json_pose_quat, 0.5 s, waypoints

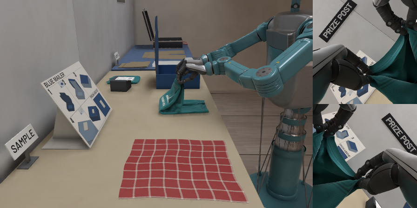R 598 -71 165, 64 1 -77, 74 26 62, 0, tips 16 45 122, 28 51 125, 4 53 124. L 598 72 164, 64 0 -76, -74 26 -62, 0, tips 14 -44 123, 22 -53 125, 3 -51 123. Base. Camera 648 1337 503, 5 -94 -34, -100 -5 -2
{"right": {"position": [0.598, -0.071, 0.165], "rotation": [0.268, 0.572, 0.746, 0.209], "gripper": 0.000, "thumb": [0.016, 0.045, 0.122], "index": [0.028, 0.051, 0.125], "middle": [0.004, 0.053, 0.124]}, "left": {"position": [0.598, 0.072, 0.164], "rotation": [0.271, -0.571, 0.746, -0.210], "gripper": 0.000, "thumb": [0.014, -0.044, 0.123], "index": [0.022, -0.053, 0.125], "middle": [0.003, -0.051, 0.123]}, "base": [0.000, 0.000, 0.000]}

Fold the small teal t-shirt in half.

{"right": {"position": [0.549, -0.074, 0.118], "rotation": [0.310, 0.559, 0.731, 0.238], "thumb": [0.019, 0.067, 0.111], "index": [0.020, 0.036, 0.117], "middle": [0.005, 0.044, 0.120]}, "left": {"position": [0.549, 0.070, 0.117], "rotation": [0.312, -0.558, 0.731, -0.239], "thumb": [0.019, -0.069, 0.111], "index": [0.019, -0.034, 0.116], "middle": [0.004, -0.044, 0.120]}}
